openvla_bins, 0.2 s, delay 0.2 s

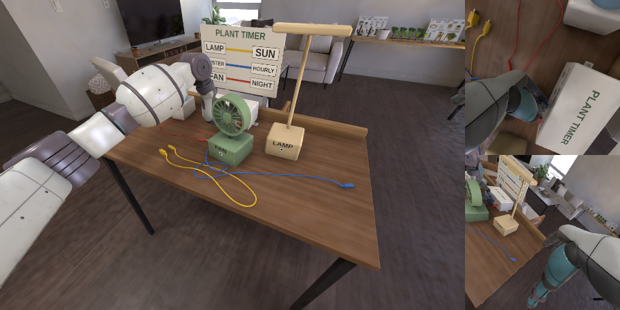R 421 -60 280, 0 75 66, 7 -66 75, 119, tips 21 -14 152, 30 130 154, 6 130 155. L -15 -167 786, 75 13 65, 43 -84 -32, 0, tips 23 -67 145, 31 -91 159, 9 -54 93. Base. Camera 453, 0 -75 -66

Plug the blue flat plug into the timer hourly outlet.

128 128 128 128 128 128 255 128 128 128 128 128 128 128 128 128 127 127 129 128 138 132 0 128 128 128 128 128 128 128 128 128 128 128 128
